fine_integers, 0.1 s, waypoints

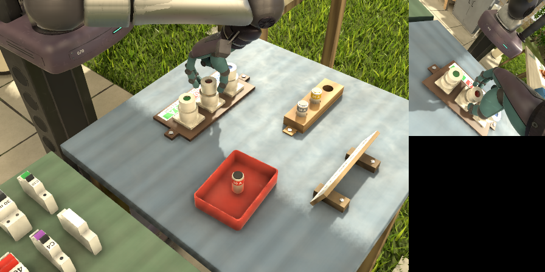R 457 73 64, 0 1 -100, -99 -14 -1, 41, tips 15 19 124, 24 74 125, 7 75 125, -10 40 66, -22 39 59. Camera 937 -513 659, -46 54 -71, 79 62 -5
45670,7273,6387,-23705,20500,12,4103,1458,1853,12394,2416,7427,12509,655,7485,12529,-1014,4002,6585,-2160,3905,5939

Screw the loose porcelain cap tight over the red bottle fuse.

45686,7297,6532,-30640,7096,-42,4178,1450,1773,12399,2414,7433,12507,652,7614,12455,-1024,4015,6545,-2143,3881,5960
